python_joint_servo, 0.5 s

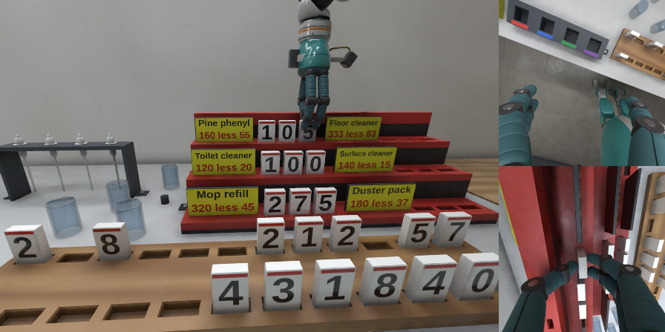R joints 104 59 -90 60 -72 89 38, 588 -315 162, -4 2 -100, -96 29 4, 11, tips 0 -14 145, 12 15 147, -12 14 147. L joints 135 96 -100 115 -61 96 -45, 361 320 295, 0 0 -100, 0 -100 0, 126, tips 0 75 145, 12 -74 147, -12 -74 147. Torso joints 471. Base. Head -21 18. Camera 194 -33 216, 89 -34 -31, -36 -93 0
right.servo_j([1.818, 1.032, -1.566, 1.046, -1.252, 1.552, 0.668])
right.gripper.move(0.011)
right.move_thumb(0.000, -0.014, 0.145)
right.move_index(0.012, 0.015, 0.147)
right.move_middle(-0.012, 0.014, 0.147)
left.servo_j([2.357, 1.668, -1.742, 2.016, -1.065, 1.683, -0.781])
left.gripper.move(0.126)
left.move_thumb(0.000, 0.075, 0.145)
left.move_index(0.012, -0.074, 0.147)
left.move_middle(-0.012, -0.074, 0.147)
torso.move(0.471)
base.move(0.000, 0.000, 0.000)
head.move(-0.367, 0.314)

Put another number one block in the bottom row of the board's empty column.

right.servo_j([1.871, 1.137, -1.546, 1.308, -1.238, 1.568, 0.839])
right.gripper.move(0.025)
right.move_thumb(0.000, -0.021, 0.145)
right.move_index(0.012, 0.021, 0.146)
right.move_middle(-0.012, 0.021, 0.146)
left.servo_j([2.358, 1.668, -1.741, 2.016, -1.065, 1.684, -0.780])
